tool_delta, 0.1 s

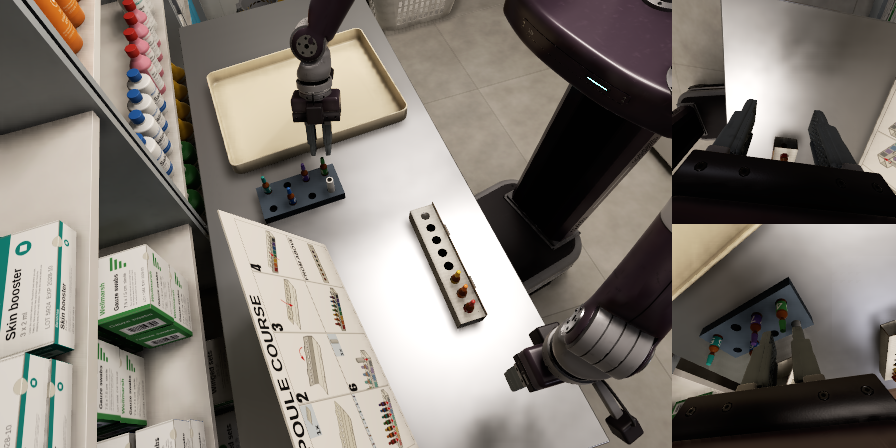R -95 689 572, -2 94 -35, 100 1 -4, 21. L 242 672 99, 0 100 -1, -97 0 -25, 62. Base. Camera 794, -8 87 48, 100 9 0

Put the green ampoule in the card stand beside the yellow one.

R502500508500500500507 L500500500 B500500500
